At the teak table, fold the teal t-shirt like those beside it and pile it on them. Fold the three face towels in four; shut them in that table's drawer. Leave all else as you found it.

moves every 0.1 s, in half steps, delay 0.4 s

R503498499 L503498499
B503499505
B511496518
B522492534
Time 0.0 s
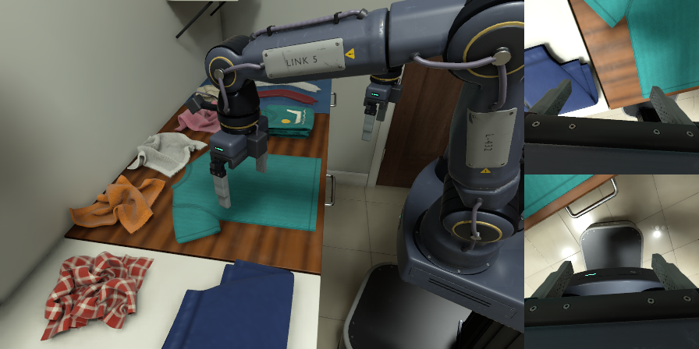C538 R569604432500600500553500585110e634517465 L489597364500600500552500585110e560520336

B532489549
B538487559
B542486565
R502500501 B542487565
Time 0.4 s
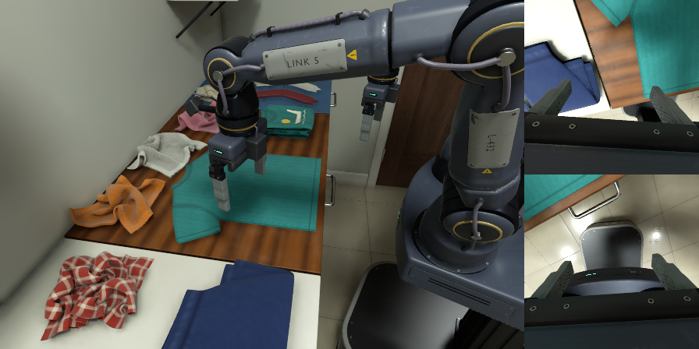C538 R566604432500600500549500587110e631517467 L488596361500600500549500587110e560520336

B539488561
B532489550
B523492536
B512496520
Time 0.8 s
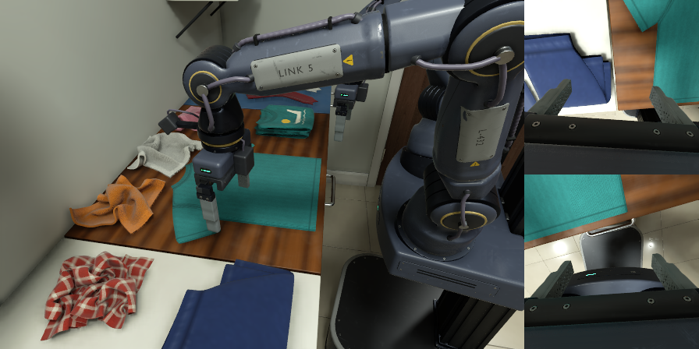C538 R546604433500600500533500595110e606517478 L483597349500600500533500595110e558520337

L503498499
hold
hold
hold
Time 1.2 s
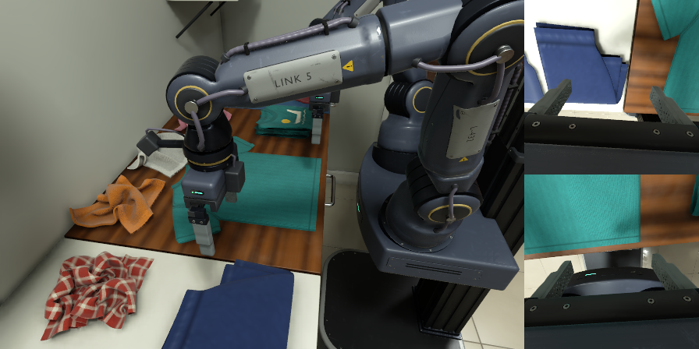C538 R532604431500600500519500598110e582517484 L480597339500600500519500598110e557520338

R499500502
hold
hold
R498500470500500500491 L484504518500500500491
